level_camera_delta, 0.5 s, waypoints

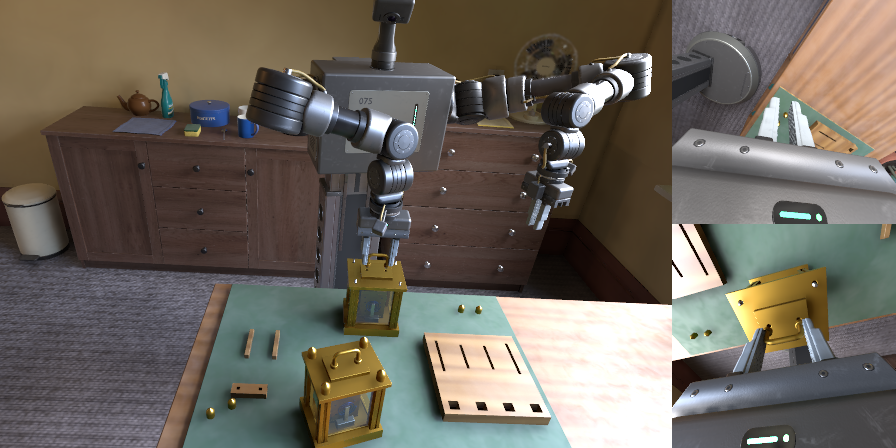R 135 568 839, 0 100 2, -100 0 0, 49. L 543 527 984, 0 100 0, 38 0 -92, 14. Base. Camera 765, 3 50 87, 100 -7 0

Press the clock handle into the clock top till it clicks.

R500510501500500500490 L500500500 B500500500
